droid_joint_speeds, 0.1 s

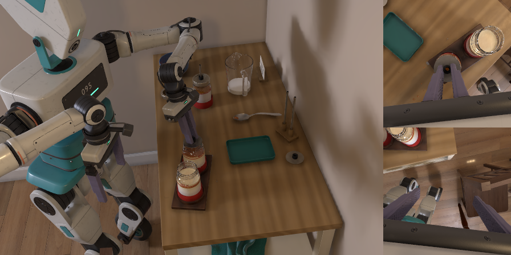R joints 129 50 -106 123 -61 89 -122, 340 -189 262, 0 0 -100, 21 -98 0, 128. L joints 90 43 -84 122 -99 90 -110, 423 141 158, 22 -4 -97, -14 -99 0, 18. Torso joints 358. Base. Camera 958 -762 1163, -37 64 -67, 89 44 -8

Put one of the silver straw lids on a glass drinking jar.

[0.00, 0.00, 0.00, 0.00, 0.00, 0.00, 0.00, 0.00, 0.00, 0.00, 0.00, 0.00, 0.00, 0.00, 0.00, 0.69, 0.000, 0.000, 0.000, 0.00]
